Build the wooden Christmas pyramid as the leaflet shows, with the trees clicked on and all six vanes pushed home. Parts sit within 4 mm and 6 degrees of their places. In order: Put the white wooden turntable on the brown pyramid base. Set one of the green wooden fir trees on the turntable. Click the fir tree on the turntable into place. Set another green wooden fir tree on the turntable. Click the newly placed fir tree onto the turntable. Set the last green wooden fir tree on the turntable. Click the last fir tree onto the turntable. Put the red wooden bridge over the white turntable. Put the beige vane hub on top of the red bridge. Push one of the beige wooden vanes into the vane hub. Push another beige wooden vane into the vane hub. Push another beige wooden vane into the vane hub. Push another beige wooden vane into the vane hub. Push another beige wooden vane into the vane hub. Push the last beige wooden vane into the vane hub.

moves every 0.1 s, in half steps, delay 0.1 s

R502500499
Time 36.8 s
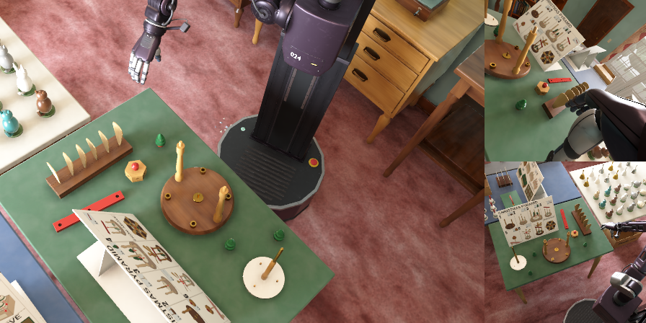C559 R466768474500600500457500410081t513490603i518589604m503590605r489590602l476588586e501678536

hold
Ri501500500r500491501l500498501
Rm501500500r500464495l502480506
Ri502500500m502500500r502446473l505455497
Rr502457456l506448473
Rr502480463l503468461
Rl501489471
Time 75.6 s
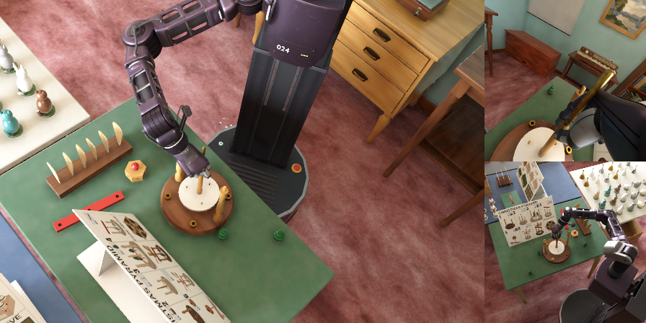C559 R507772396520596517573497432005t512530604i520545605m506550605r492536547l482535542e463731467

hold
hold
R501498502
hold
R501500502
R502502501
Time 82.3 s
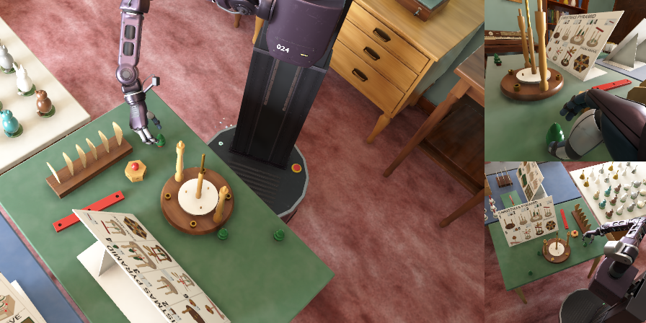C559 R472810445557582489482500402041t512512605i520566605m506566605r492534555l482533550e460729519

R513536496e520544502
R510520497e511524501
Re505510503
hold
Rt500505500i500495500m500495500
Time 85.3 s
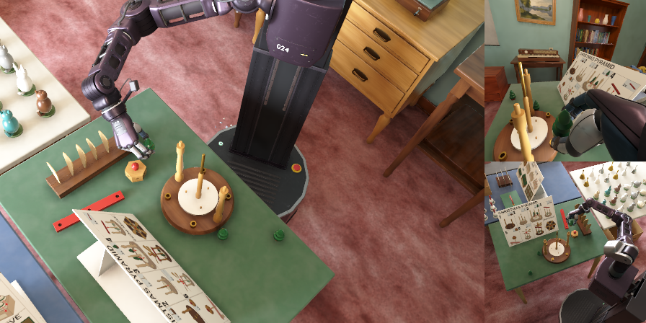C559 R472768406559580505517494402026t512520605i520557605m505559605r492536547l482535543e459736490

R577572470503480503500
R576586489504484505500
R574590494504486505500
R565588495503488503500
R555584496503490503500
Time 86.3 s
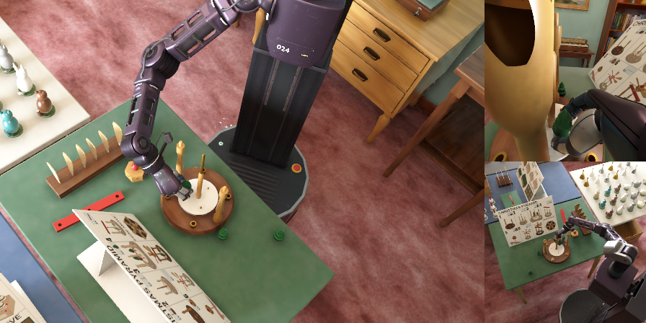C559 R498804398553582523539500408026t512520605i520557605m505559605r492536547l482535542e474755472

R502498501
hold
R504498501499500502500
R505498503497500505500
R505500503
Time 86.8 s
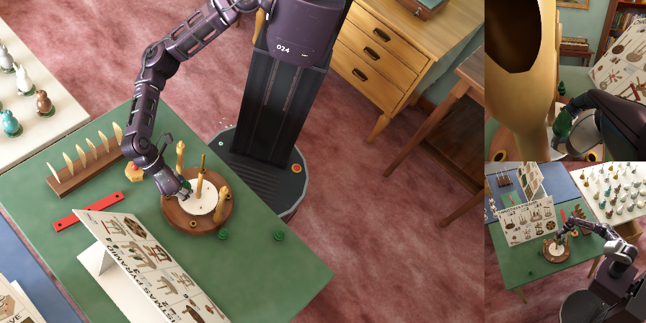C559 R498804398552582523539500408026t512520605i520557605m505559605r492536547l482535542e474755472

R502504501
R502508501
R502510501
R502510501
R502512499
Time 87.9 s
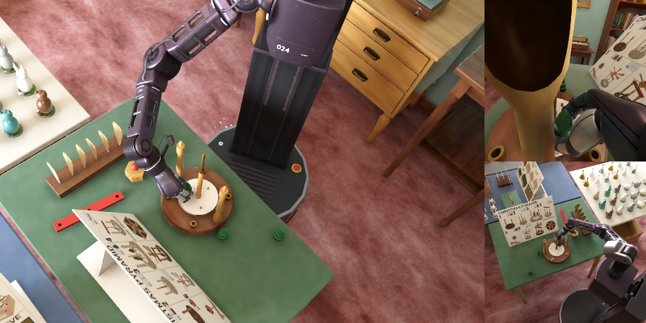C559 R498807398551583522539500408026t512520605i520557605m505559605r492536547l482535542e475756472

Rt500503500i500499500m500498500
Rt500499500i500502500m500502500
Rt500497500i500504500m500504500
Rt500496500i500505500m500505500
Rt500496500i500506500m500505500r500500503l500499503
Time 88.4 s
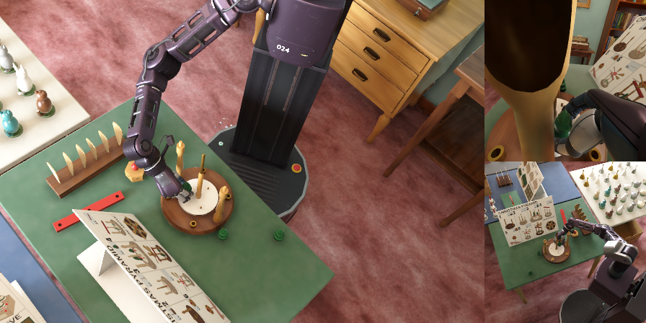C559 R498807398551583522539500408030t512517605i520559605m505561605r492536547l482535542e475756472

Rt500498500i500504500m500502500r500499503
Rr500498506l501498505
R502498501t501500500r500499503l500499502
R500488500r500500503l501498503
R496478499r500500502
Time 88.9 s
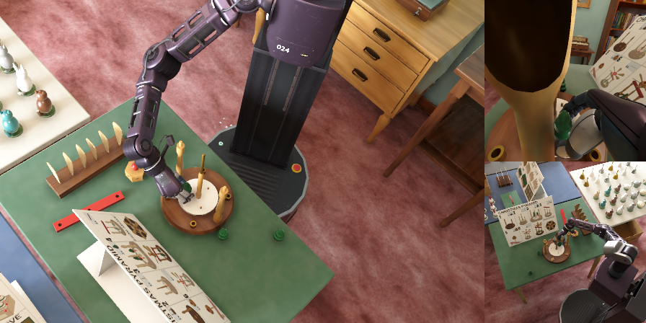C559 R498807398551583522539500408038t512514605i520564605m505564605r492534552l482533547e475756472

Rr500499502
R500492500r500500502l500500501
hold
Rt500506500i500495500m500495500r500500501l500501501
hold
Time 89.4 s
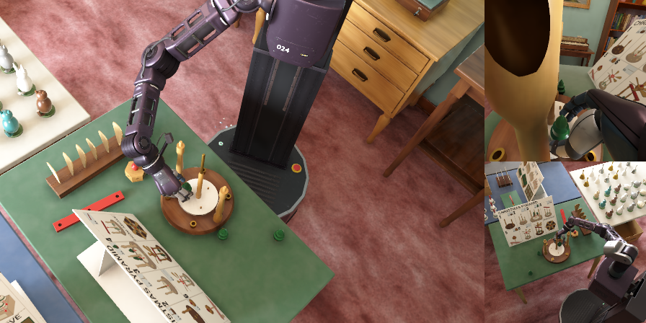C559 R497804398551583522539500408038t513514605i520564605m505564605r492534555l482532549e474755473

Rt500506500i500495500m500495500
Rt500505500i500494500m500495500
Rt500505500i500494500m500495500
Rt500505500i500494500m500494500
Rt500500499i500494500m500500499
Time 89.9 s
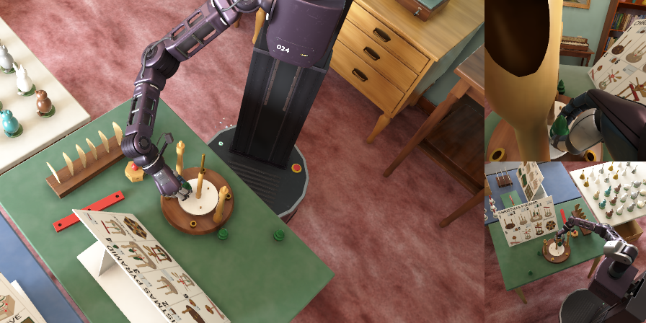C559 R497804398551583522539500408022t513522605i520555606m505557606r492534555l482533550e474755473

Rt500503499i499498499m500498499
Rt500509498i499497499m500496499r500500499
Rt501514496i499496498m500494498r500500497l500500498
R502502501t501514496i499494498m500494498l501500498
R502506501m500493497
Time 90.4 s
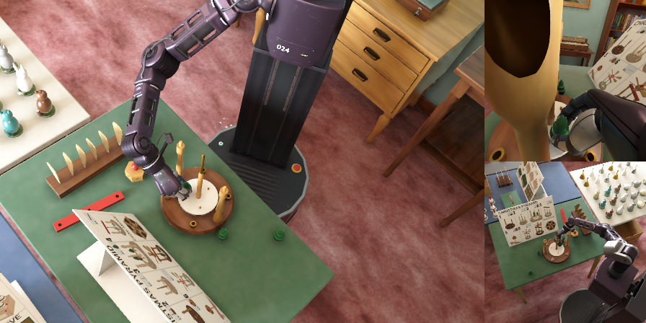C559 R497804398551583522539500408019t513523604i520554605m505556606r492534554l482533549e474755473

R502510501t501512497r500500498l501500498
R502512501r500500498
R502514501m499493498r500500498l500500498
R502516501
R502518501r500500498l500500498
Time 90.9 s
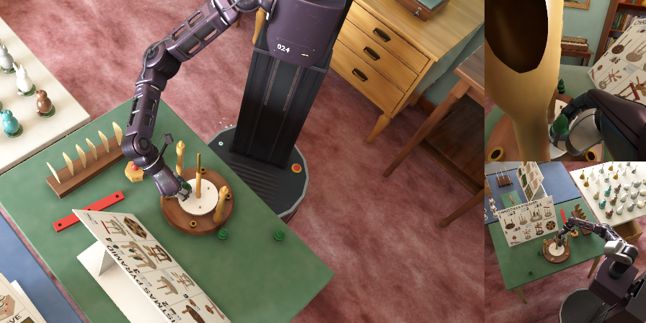C559 R497805398551583521539499408019t514523604i520553605m506556605r492534551l483533546e475755472

R502518501
hold
Rt497513497r500501498l500501499
R506510500
R506502500t495513497i500496499l500501499
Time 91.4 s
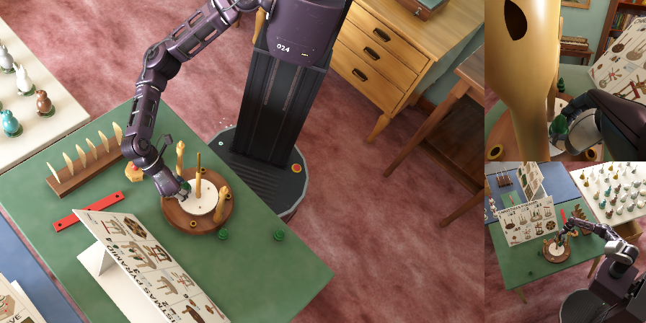C559 R497806398551583522539500408019t516522604i520553605m505556605r492534548l482534544e475755472

R504496501
R504494501m500494498r499501499l500501499e490492503
R504492501
hold
hold
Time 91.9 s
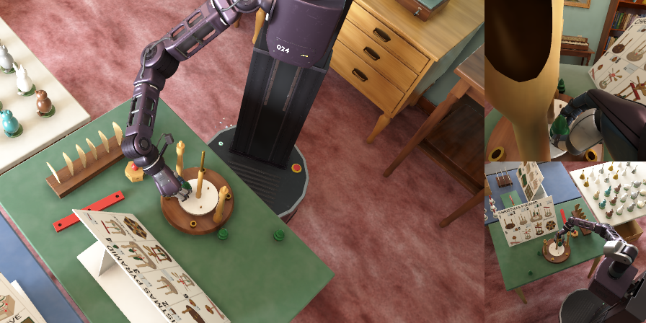C559 R497805398551583522539500408019t513523605i520553605m505557605r491535547l482535543e474754472

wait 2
R502500501t499510497i499497499m500494498r500501500
Rt500503500i500499500m500498500
Rt500499500i500501500m500501500r500499500
Rt500497500i500503500m500503500r500499500
Rt500495500i500505500m500505500
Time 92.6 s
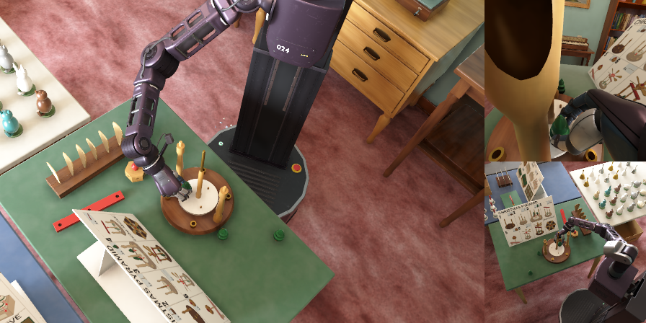C559 R497805398551583522539500408021t513522605i520554605m505558606r491536547l482535543e474754473

Rt500492500i500510500m500509500r500500503l500499503
Rt500494500m500505500r500499503
Rm501502500r500499506l500498505
Rl500500503
Rt500500499
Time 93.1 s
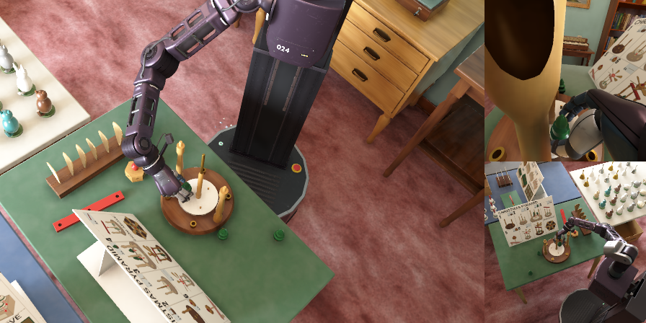C559 R497805398551583522539500408038t513514605i520564605m505565606r492534551l482534546e474754473

R500494500t500501500r500500502l501500501
R493468496m500499499r500500502
R485436492l500500501
R481406487501498502500l500500501
R486390483
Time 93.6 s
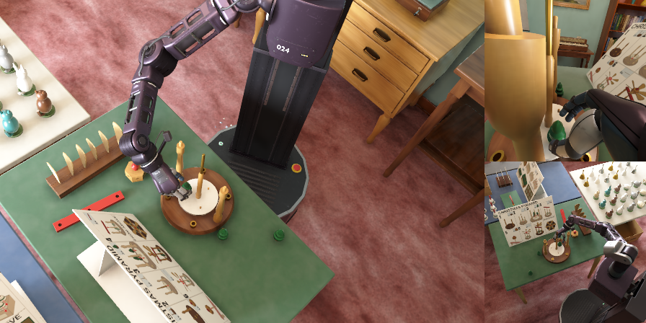C559 R496799397551583522539500408037t513515605i520564605m505564605r492534555l482533549e472752473

R497382478499496504500e473446481
R511384476497492505500t500499500e471432475
R525384471498490507500e475422466
R535388470498490507500e485426459
R541388469499490509500e492422454
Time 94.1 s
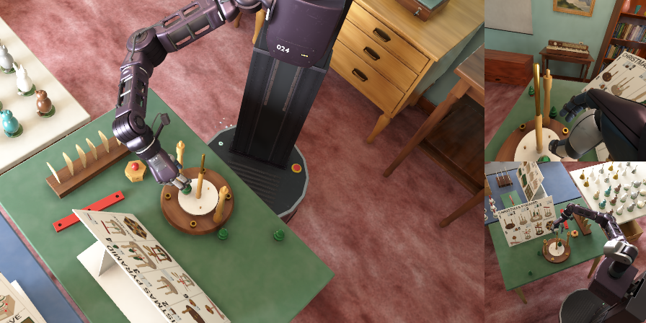C559 R495771392546585523544501410037t513514605i520564605m505564605r492534555l482533549e465737468

R541390469499490509500m500501500e498418453
R541390469499490509500e504414453
R541388469498488507500e513410448
R544390472496486507500e518404455
R547392477497484509500t500499500i499501500
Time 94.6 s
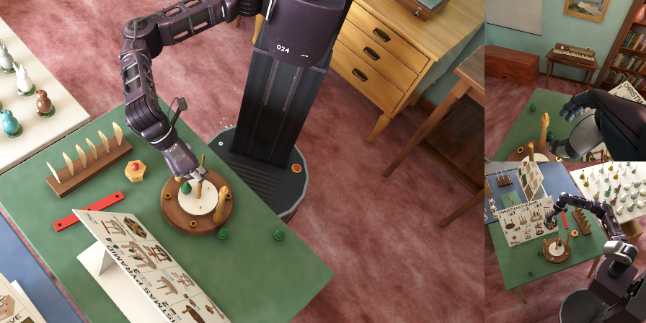C559 R505744383538589526552503415038t513514605i520564605m506565605r492534555l482533549e465716455

R556402498497478509500e525410467
R564418518497472505500m500501500e521414481
R564460551499466502500e503436510
R557504577499464498500e486482523
R545540591501464496500e473518534
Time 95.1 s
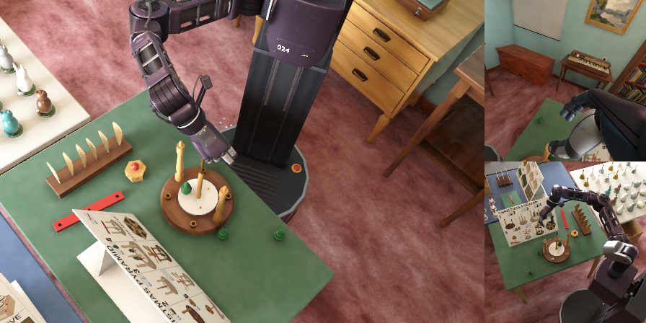C559 R518723385526592531569505427039t513513605i519565605m506565605r492534555l482533549e470695449

R537560593502468493500e469534537
R533570592502470493500
R533574592502472493500
R532574591502472493500
R530576591502472493500t500499500i500501500
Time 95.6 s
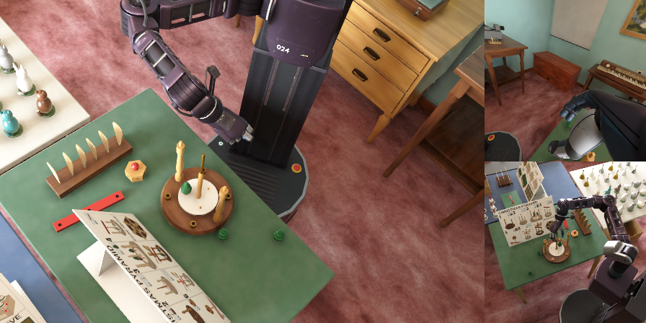C559 R527736408521590538586502449039t513513605i519565605m506566605r492534555l482533549e464702458

R528570585502474493500
R525562576503478495500
R517538547501486498500
R508514520
Re500492500
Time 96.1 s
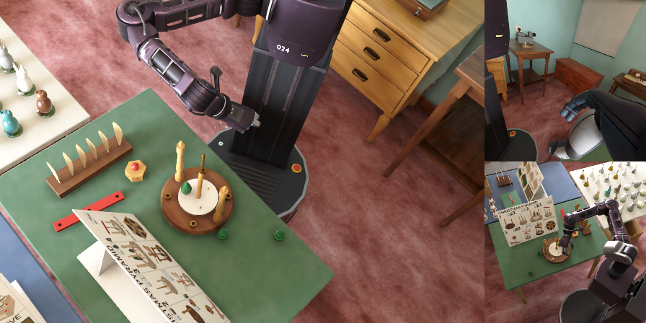C559 R533752427517589543594498467041t512513605i520566605m506566605r492534555l482533549e460711464

hold
hold
hold
B503501500
B512504500
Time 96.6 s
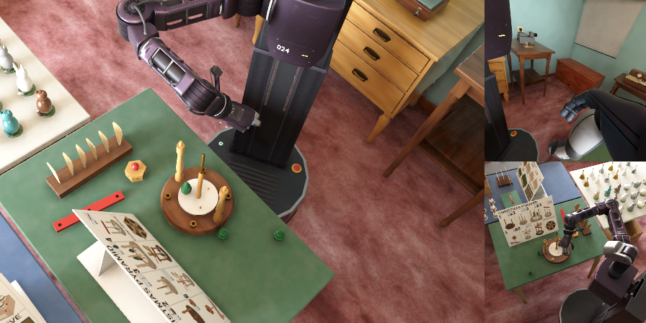C559 R533752427517589543594498467041t512513605i520566605m506566605r492534555l482533549e460710464

B526509500
B539514501
B549518501
B557520501
B562521500
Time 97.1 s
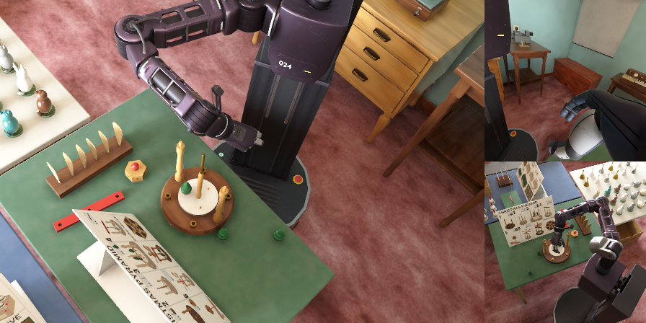C559 R534752409516589543595498467041t512513605i520566605m506566605r492534555l482533549e462710448

R500500500 B562521500
B557520501
B550518501
B539514501
B528510500
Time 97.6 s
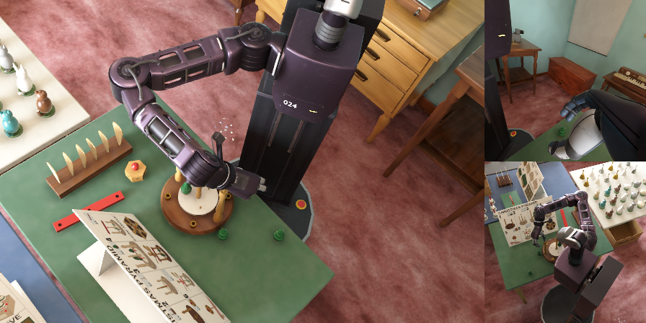C559 R536753377516589543595498467041t512513605i520566605m506566605r492534555l482533549e463710417

B513505500
hold
hold
hold
hold
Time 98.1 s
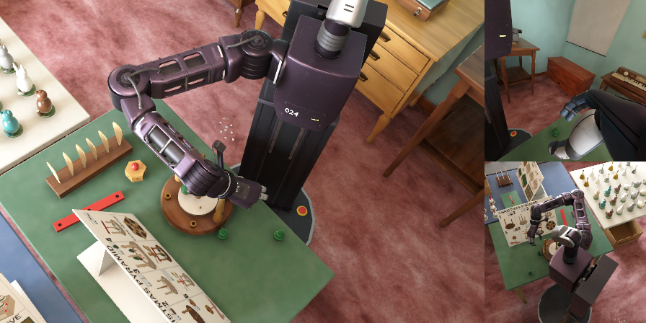C559 R536752374516589543595498467041t512513605i520566605m506566605r492534555l482533549e463710410

hold
hold
hold
R496534493498492501500
R488570481498482501500
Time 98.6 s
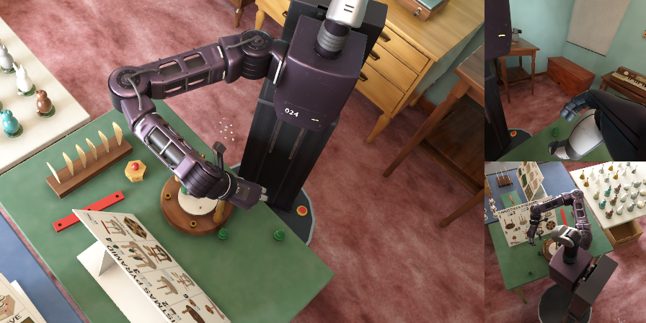C559 R536753373516589543595498468041t512513605i520566605m506566605r492534555l482533549e463710409

R482598474499474502500
R481604470497474503500
R479610473497472503500e532548461
R480610475497472503500e536544460
R481610479497474503500
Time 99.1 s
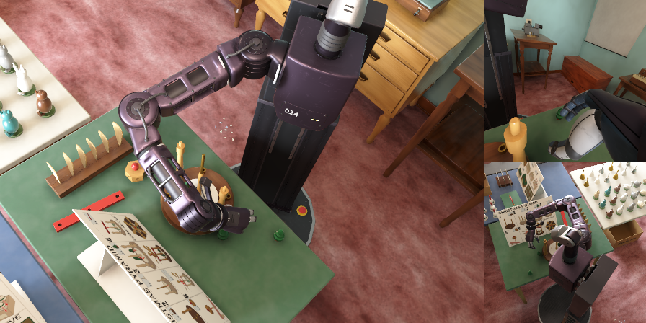C559 R530778366506590544599499490041t512513605i520566605m506566605r492534555l482533549e469722401

R485608484494480502500
R491596497496486501500
R498580507
R500544508
R501516504
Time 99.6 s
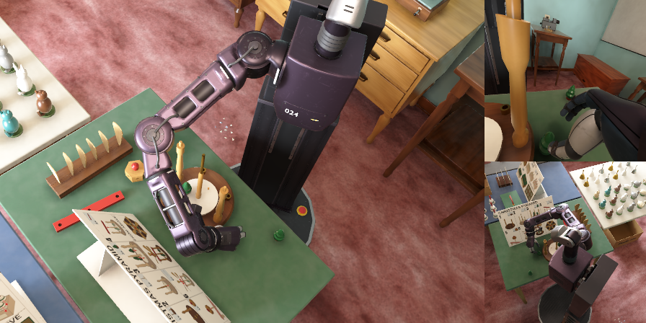C559 R527802364499590543600499503041t512513605i520566605m506566605r492534555l482533549e478734395

hold
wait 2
R502520506
R501540510e508516500
R502556514
R502556512
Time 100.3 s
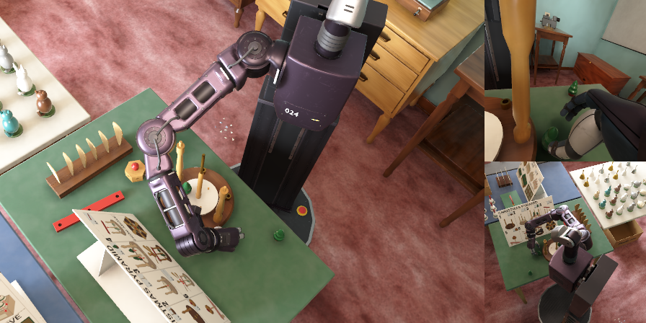C559 R527807365499591542600500502041t512513605i520566605m506566605r492534555l482533549e479737396

R502548512
R503536510
R504518505
hold
hold
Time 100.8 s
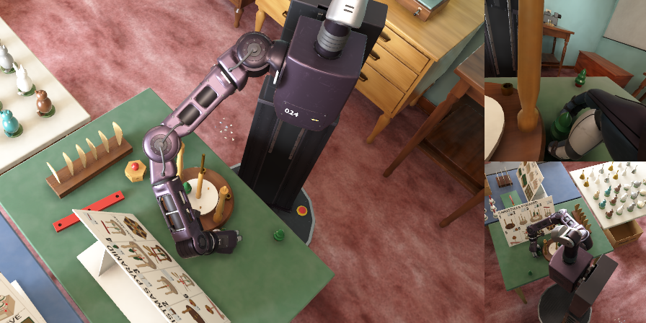C559 R527817367499591542600500502041t512513605i520566605m506566605r492534555l482533549e482743396

Rt500506500i500495500m500495500l500499501
hold
Ri500495500
Rt500505500i500495500m500495500
Rt500505500i500495500
Rt500500499i500495500m500498500
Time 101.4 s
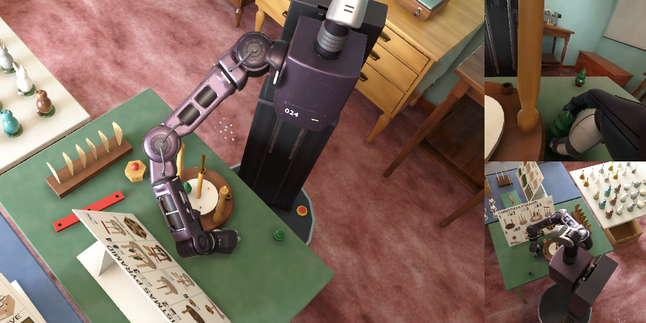C559 R527817367499591542600500502029t513518605i519560605m506561605r492534555l482532550e482743396

R501500502t500504499i500499500
Rt501509498i500498499m500497499r500500499l501501499
Rt501514497i500496498m500495498r500500497l501500498
Rt501514497i499495498
R502494501i499494499m499494498l501500498
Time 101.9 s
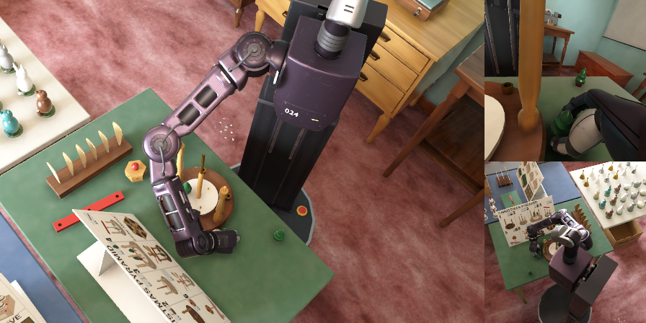C559 R527817368499591542600500502027t513520604i520559605m506559605r492534554l482533549e482743396

R502472501t501512497r500500498l501500498
R498448499500502500500r500500498
R477432494500514500500r500500498l500500498e462456518
R455434491500526500500
R440448487501534502500r500500498l500500498
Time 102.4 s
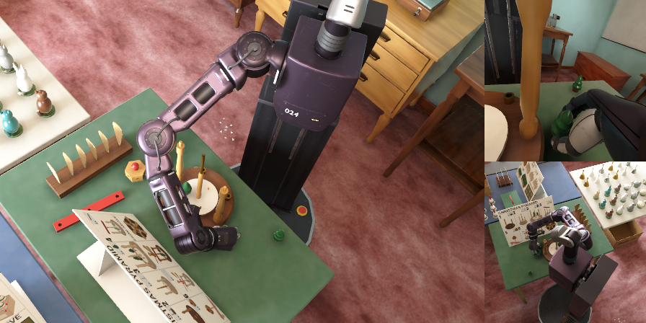C559 R525809367501591542600500499026t513520604i520559605m505559605r492533551l483533546e478738398

R438464488500536500500
R441476491500536500500
R446482500500538500500r500501498l500501499
R458486513500538500500
R468490526500538500500
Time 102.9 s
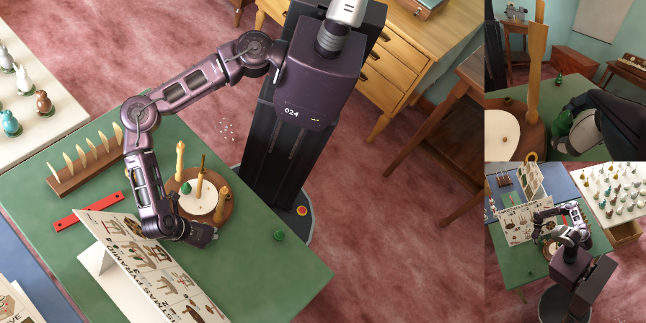C559 R510800364513591540595500469026t513520604i520559605m505559605r492533549l482533544e468731409

R484496543500536500500
R496502556500536500500e470478574
R509506570500536500500r500501499l500501499
R514508575500536500500
R516518568502530499500
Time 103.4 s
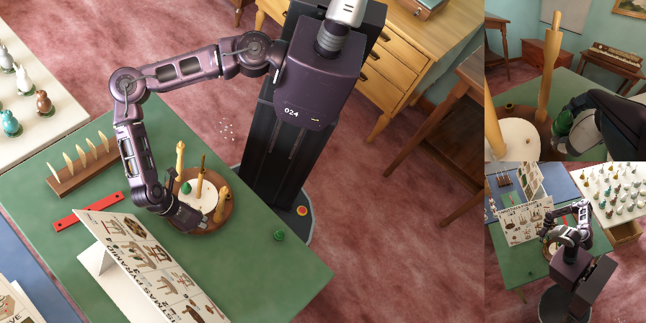C559 R507799375525591533580500440026t513520604i520559605m505559605r492534548l482534544e460727427

R513524548502522499500
R508520525500512500500r499501500
hold
hold
hold
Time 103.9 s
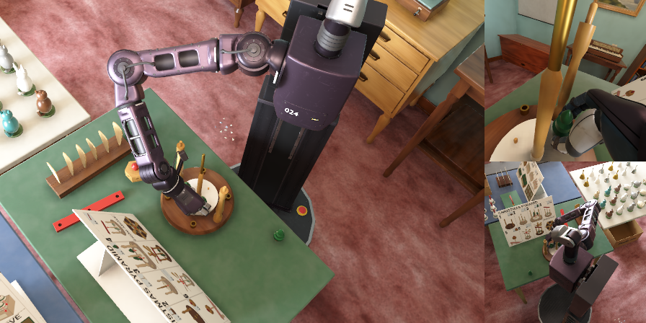C559 R509804386530591529569500427026t513520604i520559605m505559605r491536547l482535543e458725438

hold
hold
R504500499
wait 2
R502500499
Rt500511498i499493498m501494498
hold
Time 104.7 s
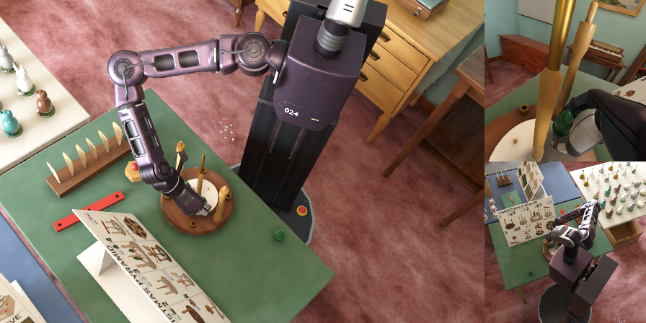C559 R509804386530591529569500427026t513520604i520559605m505559605r491536547l482535543e458726437

R500500500499500498500
R498500501497500497500
R499502502495500497500
R501506502
R502508501
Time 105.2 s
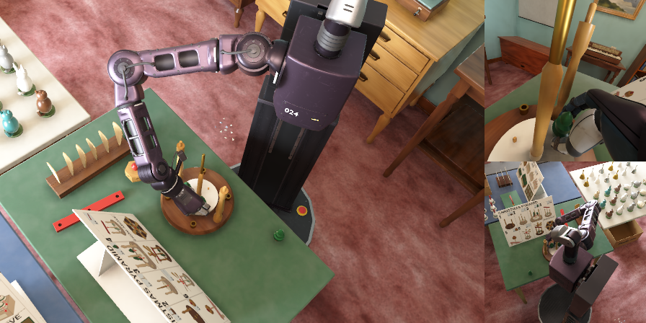C559 R509804386532591527569497427026t512520605i519558605m506559605r491536547l482535543e458726438

R504510499
R504512499t502512497i499495499
R502512499
R500510500
R502504499
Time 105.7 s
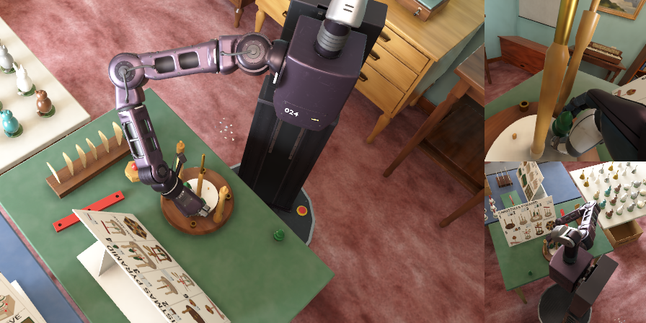C559 R509807386532591527569497428026t512520604i519558605m506559605r491536547l482535543e459727438

hold
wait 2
Rt501506499i500497499m500497499
Rt499500500i500499500m500499500
Rt500498500i500502500m500502500
Rt500496500i500504500m500504500
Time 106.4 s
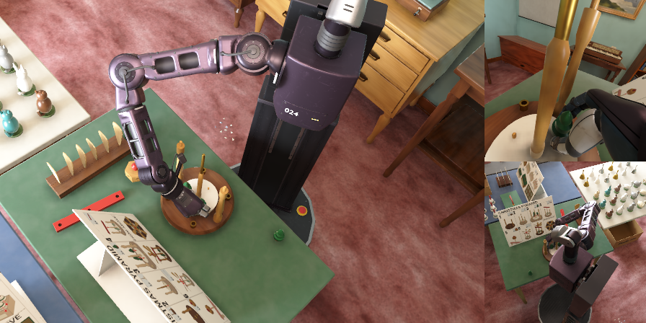C559 R509807386532591527569497427027t512519605i520558605m506559605r491536547l482535543e459728437

Ri500504500m500504500
Rt500497500r500500501l500500501
Ri500502500r500500503l500500502
Rr500499503l500499502
R502492499r500498505l501498505
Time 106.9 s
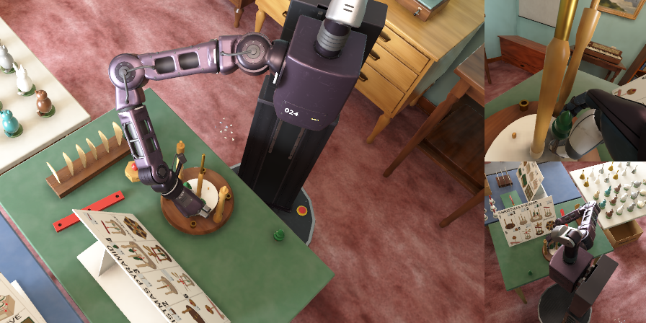C559 R509807386532591527569497427036t512515605i520563605m506564605r491536548l481535544e459728437

R502482499r500499504l500499503
R501478498t501506500i500496500m499495500r500499505l501499504
hold
Ri500496500
Rt500505500i500496500m500496500
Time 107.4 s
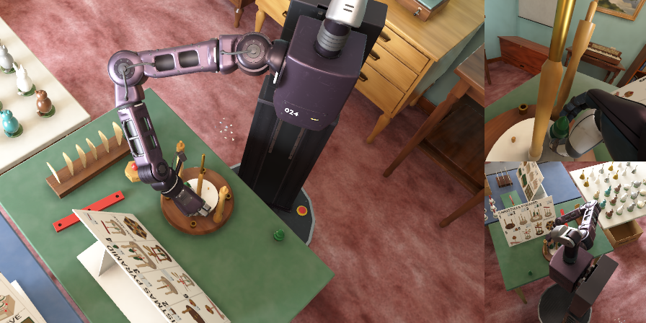C559 R509804385532591527569497427030t513518605i520561605m505560605r491534555l482533549e459726438

Rt500504500i500496500m500496500
Rt500504500i500496500m500496500
Rt500504500i500496500m500498500
Rt500499500i500496500m500501500
Rt500502500i501500500m500499500
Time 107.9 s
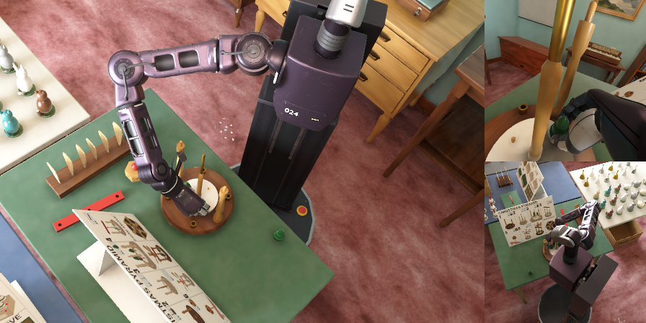C559 R509804385532591527569497427021t513523605i520556605m505556605r491534555l482532550e459726438

Rt500507498i500499499m500497499r500500499
Rt501512497i499497499m500495499r500500498l500500498
Rt501514496i499495499m500493498r500500497
R502502501t501512497i499494499l501500498
R502506501m500492497r500500498l501501498
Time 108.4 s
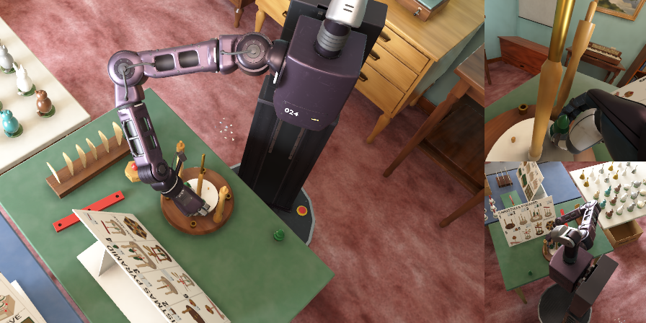C559 R509804385532591527569497427019t513525604i520556605m505557606r491534554l482533548e459726438

R502510501r500500498
R502512499r500500498l500500498
R502514501
R501516502r500500498l500500498
R501518502
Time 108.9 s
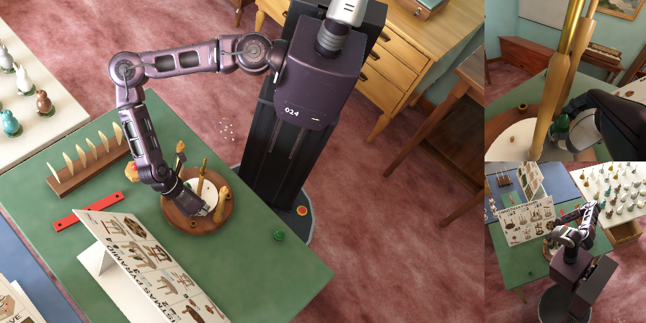C559 R509805385532591526569497427019t514525604i520555605m506557605r492533551l482533546e459727438

R501518502
R503518503m499493498r500501498l500501499
hold
R503512503
R503504503t498507499i500497499m499495499r500501499l500501500
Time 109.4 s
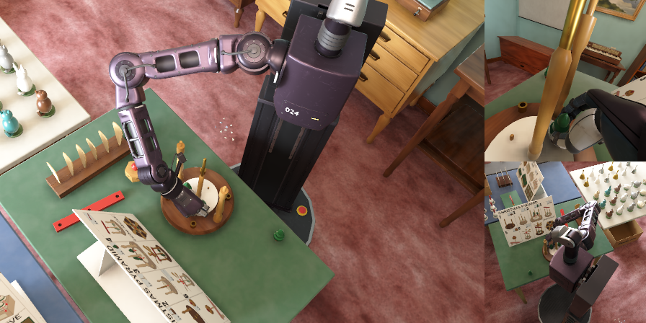C559 R509806385532591527569497427019t515525604i520555605m506557605r492534548l482534544e459727437

R505498503r500501501
R504492501
R502490501t499508498l501499501
Rt501510497i499496499m500494498
Rt502509497i499497499m500495498r500500499l501500500
